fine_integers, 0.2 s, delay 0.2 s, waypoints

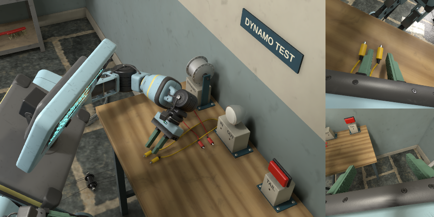R 352 -327 368, 79 24 -56, 37 -92 12, 110. L 421 241 29, -52 -51 -69, -70 71 0, 29. Base. Camera 551 -675 1067, -7 73 -67, 99 10 0
35169,-32719,36788,-26456,-5891,-14355,11000,42056,24139,2883,8933,-21840,3800,2854,0,0,0

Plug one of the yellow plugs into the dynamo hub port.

35181,-32718,36784,-26456,-5889,-14354,11000,41307,23594,1540,8794,-21863,3752,2854,8,-50,-7
